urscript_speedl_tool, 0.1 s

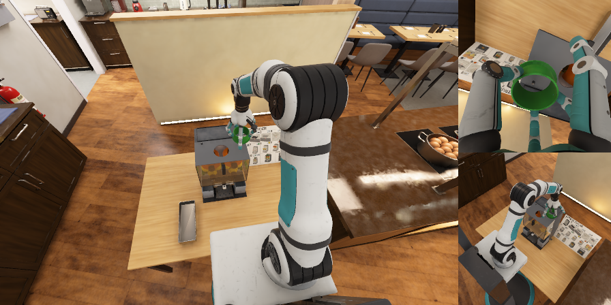R 62 609 609, 5 100 2, -91 4 41, 73, tips 0 -43 146, 90 -29 145, 26 37 146, -27 37 146, -96 -31 142. Base. Head -9 52. Camera 1112, 0 78 62, 100 0 0

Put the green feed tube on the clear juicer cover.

speedl(in_tool([0.162, 0.183, -0.003, -0.15, -0.04, -0.07]), a=5)
rq_move(161)
set_thumb([0.000, 0.000, 0.000])
set_index([0.000, 0.000, 0.000])
set_middle([0.000, 0.000, 0.000])
set_ring([0.000, 0.000, 0.000])
set_little([0.000, 0.000, 0.000])
set_base([0.000, 0.000, 0.00])
set_head([0.00, 0.00])
